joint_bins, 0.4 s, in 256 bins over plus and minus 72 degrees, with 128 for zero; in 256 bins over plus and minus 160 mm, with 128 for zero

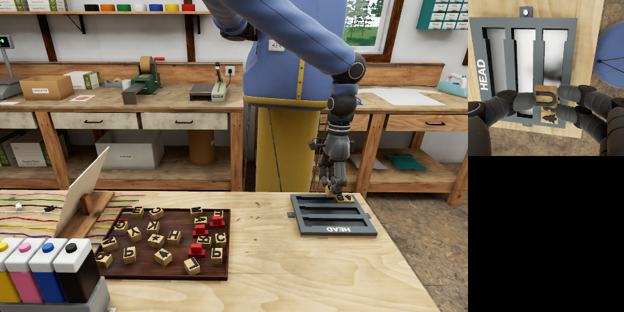R joints 105 -4 -118 113 -59 -4 12, 551 194 69, 12 3 -99, -97 -22 -12, 26, tips 0 -25 159, 15 24 160, -15 24 160. Torso joints 721. Base. Camera 1360 93 554, -87 -23 -44, -25 97 0

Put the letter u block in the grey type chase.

126 127 127 127 128 127 128 19 128 128 128 128 128 128 128 128 128 128 128 128 128
